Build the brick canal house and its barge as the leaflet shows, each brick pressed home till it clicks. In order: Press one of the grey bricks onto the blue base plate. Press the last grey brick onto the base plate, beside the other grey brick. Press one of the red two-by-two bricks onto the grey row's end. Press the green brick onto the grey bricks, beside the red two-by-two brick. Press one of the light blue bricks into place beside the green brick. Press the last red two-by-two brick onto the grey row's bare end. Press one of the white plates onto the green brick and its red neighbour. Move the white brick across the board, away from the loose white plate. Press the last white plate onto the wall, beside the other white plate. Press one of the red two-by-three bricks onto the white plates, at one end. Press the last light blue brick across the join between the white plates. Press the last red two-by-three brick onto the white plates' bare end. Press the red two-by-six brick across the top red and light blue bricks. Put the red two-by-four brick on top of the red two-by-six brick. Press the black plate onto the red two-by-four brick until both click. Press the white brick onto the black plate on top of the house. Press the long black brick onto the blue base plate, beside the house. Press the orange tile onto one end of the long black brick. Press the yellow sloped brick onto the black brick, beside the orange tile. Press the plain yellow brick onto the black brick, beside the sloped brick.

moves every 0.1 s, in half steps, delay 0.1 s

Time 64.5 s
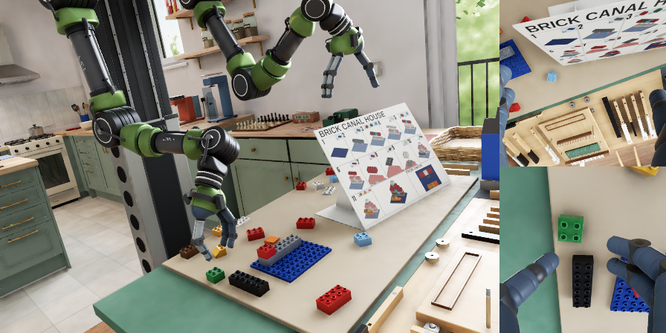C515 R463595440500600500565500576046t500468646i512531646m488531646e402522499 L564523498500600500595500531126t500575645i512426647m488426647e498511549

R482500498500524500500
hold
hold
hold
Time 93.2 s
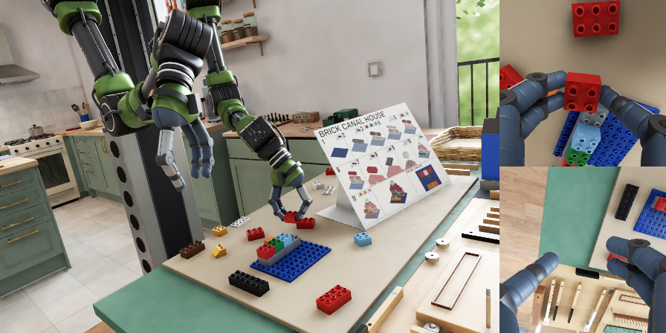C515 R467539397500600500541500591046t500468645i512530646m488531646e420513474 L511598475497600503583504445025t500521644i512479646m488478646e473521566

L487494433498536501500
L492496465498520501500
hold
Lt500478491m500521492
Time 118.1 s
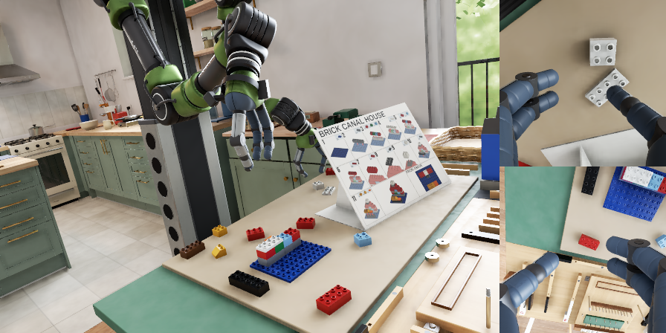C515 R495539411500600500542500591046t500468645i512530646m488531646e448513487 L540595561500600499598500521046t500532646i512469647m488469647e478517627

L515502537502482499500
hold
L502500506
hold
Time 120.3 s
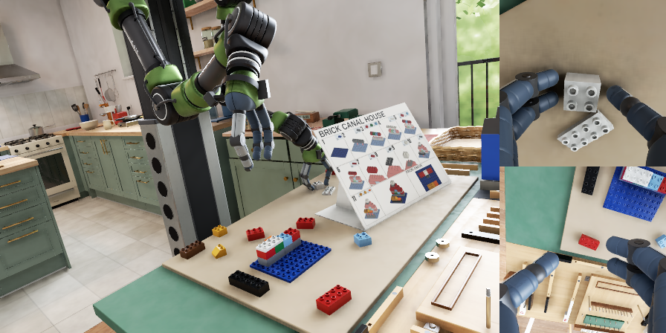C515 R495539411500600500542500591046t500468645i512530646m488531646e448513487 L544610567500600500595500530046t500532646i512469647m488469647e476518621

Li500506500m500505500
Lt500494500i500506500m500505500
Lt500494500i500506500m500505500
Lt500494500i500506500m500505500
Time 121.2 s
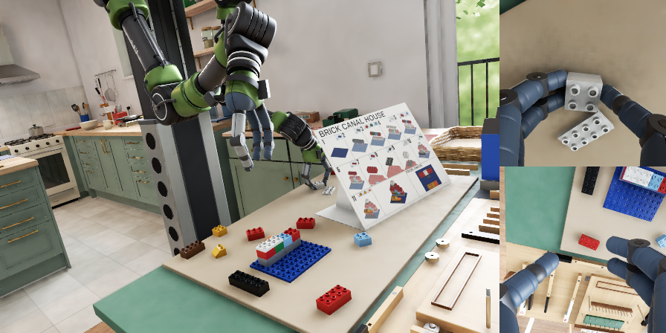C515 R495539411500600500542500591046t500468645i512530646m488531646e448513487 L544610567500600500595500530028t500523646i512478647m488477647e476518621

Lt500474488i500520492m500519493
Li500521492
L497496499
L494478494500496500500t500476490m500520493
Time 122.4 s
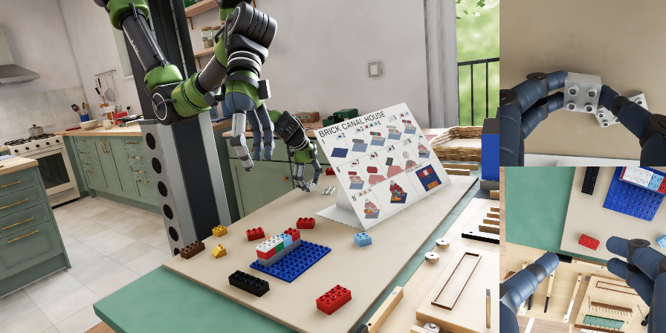C515 R496539411500600500542500591046t500468645i512530646m488531646e448513487 L533606552499600498582502557025t500521645i512479647m488478646e487521618

L463508454499470504500
L477504472
hold
L496500499500498500500
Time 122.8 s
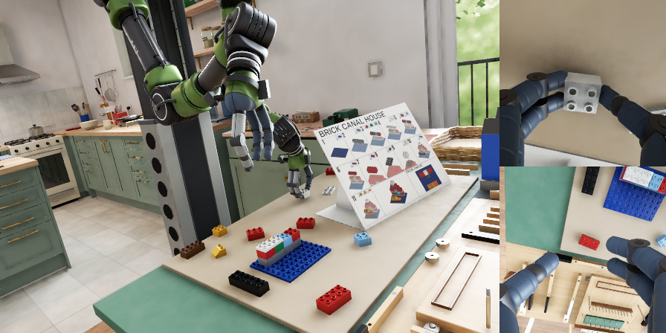C515 R495539410500600500542500591046t500468645i512530646m488531646e448513487 L527608543498600497570503571025t500521645i512479647m488478646e492522610

hold
hold
L500498500
hold
hold
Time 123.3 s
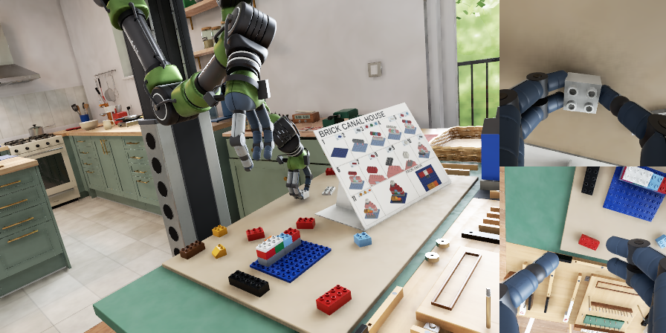C515 R495539411500600500542500591046t500468645i512530646m488531646e448513487 L526608543498600497569503572025t500521645i512479647m488478646e492522610

L499506503500496500500
L499512503499494498500
L499516503
L498514501
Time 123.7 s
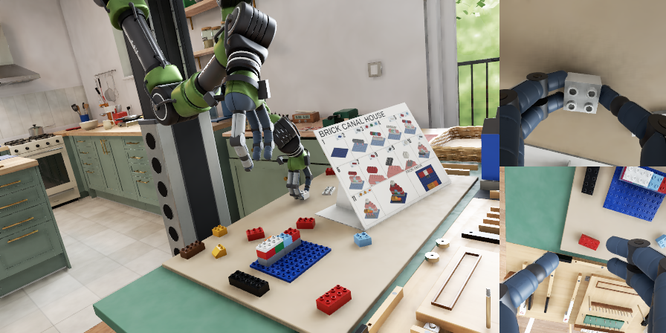C515 R495539411500600500542500591046t500468645i512530646m488531646e448513487 L526609543498600497568503573025t500521645i512479647m488478646e493523610

L498510501
hold
hold
hold
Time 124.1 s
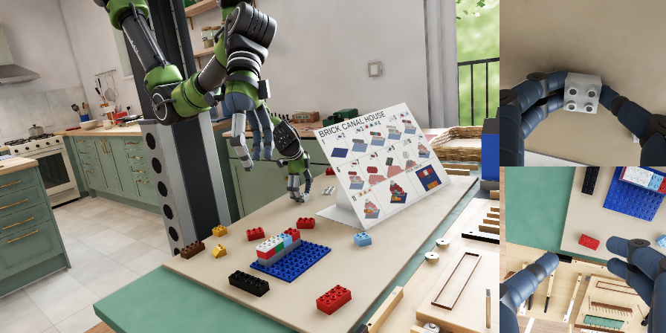C515 R495539411500600500542500591046t500468645i512530646m488531646e448513487 L526611543499600497567503574025t500521645i512479647m488478646e493523609

Lt500488496i500511497m500511497
Lt500501500i500501500m500501500
Lt500501500i500499500m500499500
Lt500502500i500497500m500497500
Lt500503500i500496500m500496500
Lt500508500i500492500m500492500
Lt500510501m500494500
Lt500511501
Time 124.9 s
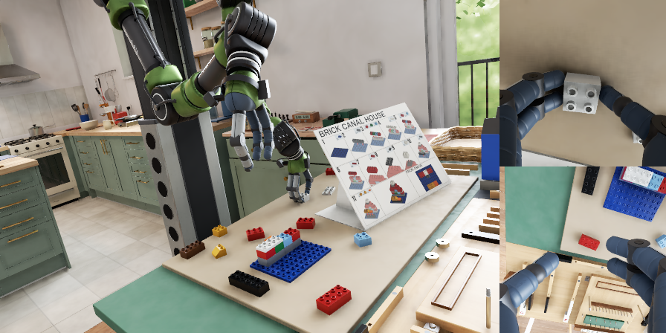C515 R495539411500600500542500591046t500468645i512530646m488531646e448513487 L526611543499600497568503574034t500525644i512474647m488473647e493523609

Lt500509501
L501500502t500508501
L501484502
L501458502
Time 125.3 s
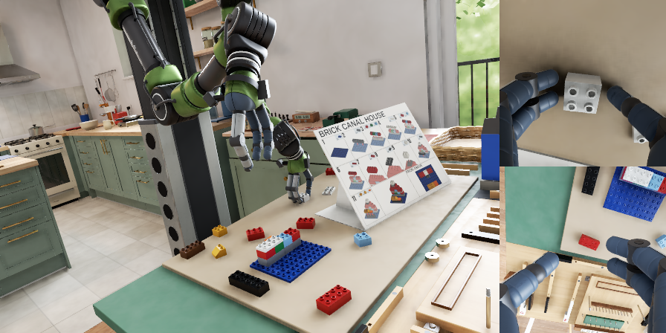C515 R495539410500600500542500591046t500468645i512530646m488531646e448513487 L526611543499600497568503574047t500533645i512469647m488469647e493523609

L499446503t500499500
Lt500496500
L499482503t500495500
hold
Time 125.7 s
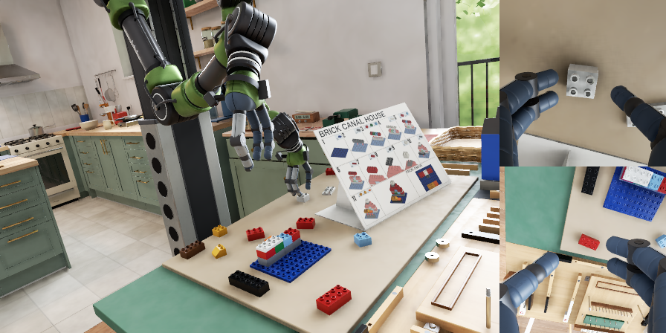C515 R495539411500600500542500591046t500468645i512530646m488531646e448513487 L526604543499600497568503574049t500535646i512469647m488469647e492522611

hold
hold
Lt500502500i500498500m500498500
Lt500512503i500488503m500488503
L498500501t500527503i500475503m500477503
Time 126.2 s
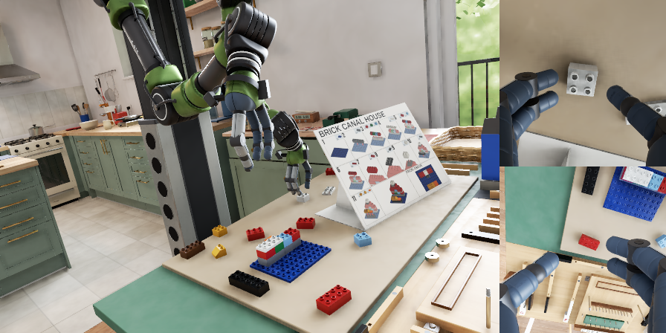C515 R495539410500600500542500591046t500468645i512530646m488531646e448513487 L526603543499600497568503574047t500532646i512468647m488469647e492522611

Lt500535500i500463499m500464500
Lt500531497i500472498m500468497
Li500480496
Lt500509498
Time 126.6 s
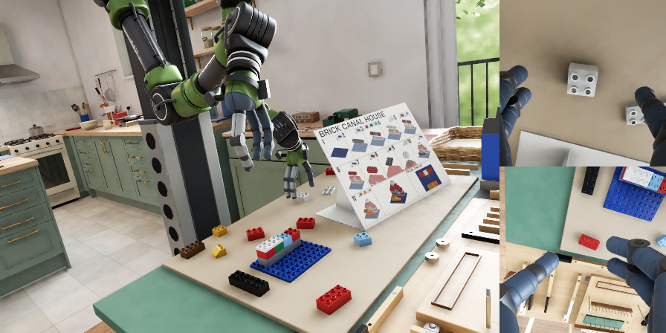C515 R495539411500600500542500591046t500468645i512530646m488531646e448513487 L526603543499600497568503574114t500566648i512435649m488435649e492522611

hold
hold
L506498504500508500500t500492500i500508500m500508500
L513496508500520500500t500488500i500512500m500512500
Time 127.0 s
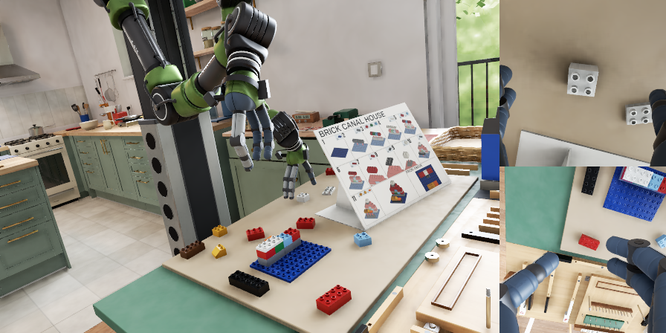C515 R495539411500600500542500591046t500468645i512530646m488531646e448513487 L526603543499600497568503574126t500575646i512427646m488427647e492522611

L521492512500532500500i500512500m500511500
L524490513499540498500t500490499i500511499m500510499
L526490514499544498500t500489500i500511500m500511500
L528490513501546497500t500489500i500512500m500511500
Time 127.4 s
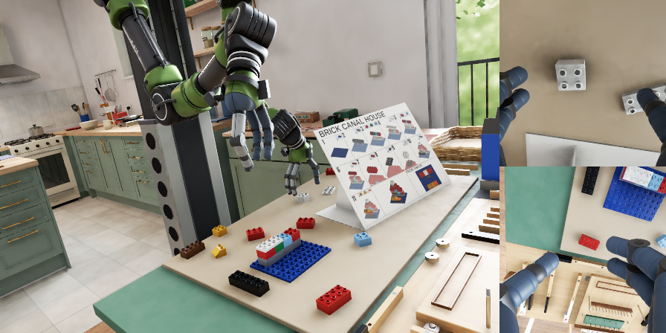C515 R495539411500600500542500591046t500468645i512530646m488531646e448513487 L530602544498600497581503559101t500561646i512442647m488442647e491522614

L529490515501546497500t500489500i500513500m500512500
L528490513499546496500t500489498i500512495m500512496
L529490515499546496500t500489494i500512490m500512492
L528490513499546498500t500488489i500513485m500513485
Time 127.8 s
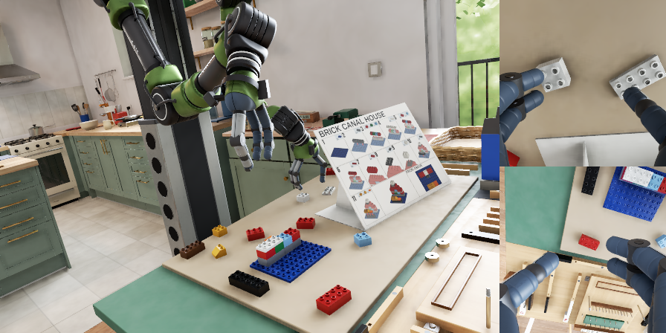C515 R495539411500600500542500591046t500468645i512530646m488531646e448513487 L535601547499600498594502534072t500547645i512458644m488457645e488521618

L529490515501546497500t500487485i500511488m500511487
L528488513499546498500t500488489i500509493m500510492
L528488513499546498500t500491494i500503498m500503497
L529490515499546498500t500497498i500503499m500504499
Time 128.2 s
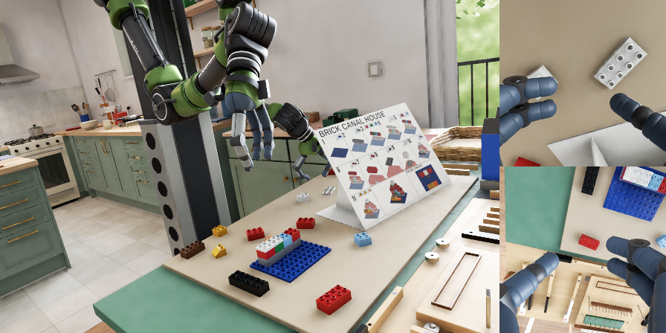C515 R495539411500600500542500591046t500468645i512530646m488531646e448513487 L540599549499600499600501507043t500531630i512471631m488471631e484520621

L531490515501546497500i500501500m500501500
L529490515501546497500t500497498i500503499m500503499
L529490515501546497500t500499500i500500501m500501500
L528490513499544498500t500497499i500502499m500502499
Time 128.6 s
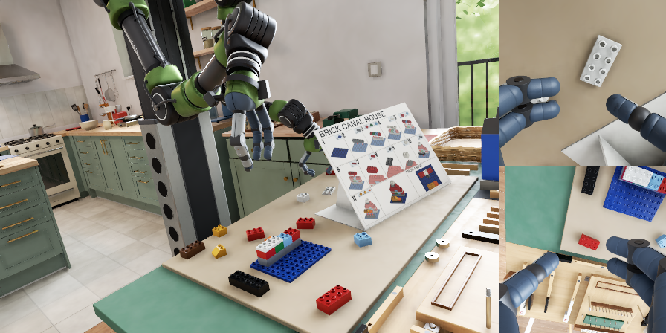C515 R495539411500600500542500591046t500468645i512530646m488531646e448513487 L545597551499600500598501478038t500528629i512473630m488473630e479519622

L525490512499540498500t500500501i500500501m500500501
L520492510499532498500
L513494508499520498500
hold
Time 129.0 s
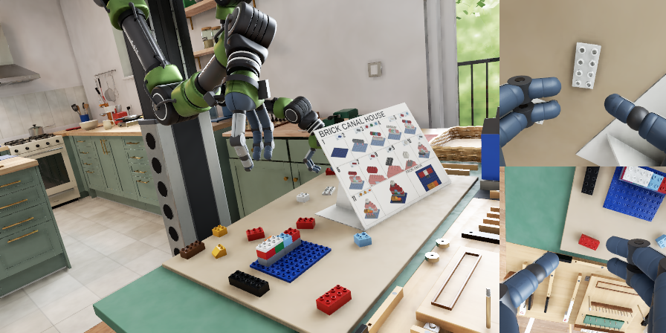C515 R495539411500600500542500591046t500468645i512530646m488531646e448513487 L550596553500600500590500457037t500528629i512473631m488473631e474518620

Lm500500499
Li500500499
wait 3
L496500501
hold
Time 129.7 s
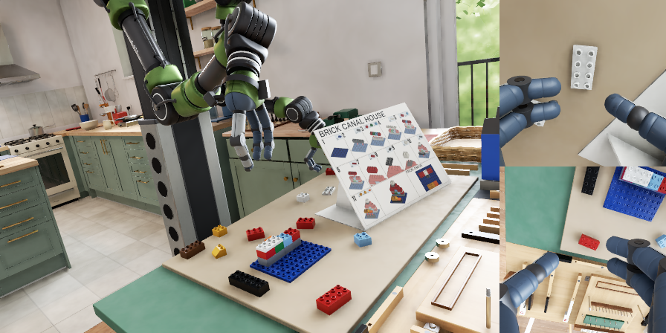C515 R495539411500600500542500591046t500468645i512530646m488531646e448513487 L550596553500600499589500455037t500528630i512474630m488473630e474518619

hold
hold
L499532503
L499564503
